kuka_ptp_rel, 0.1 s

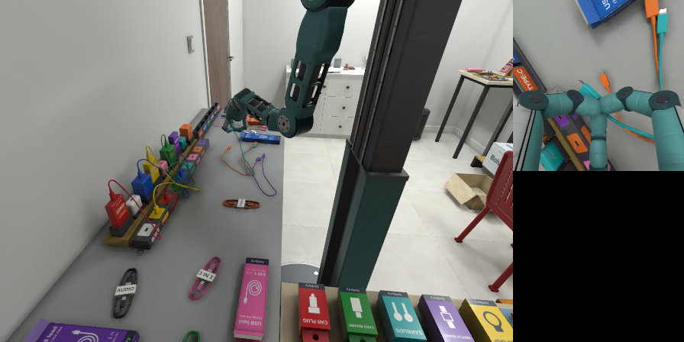R joints 51 5 92 -24 -38 -149, 356 -396 100, 19 -35 -92, -32 86 -39, 1, tips 0 -6 134, 8 5 137, -9 5 136. Torso joints 836. Base. Camera 210 721 580, 3 -85 -53, -100 -4 1

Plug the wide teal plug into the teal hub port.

PTP_REL {A1 -2.54, A2 2.79, A3 0.00, A4 -1.43, A5 -9.96, A6 5.59}
GRIP(0.0)
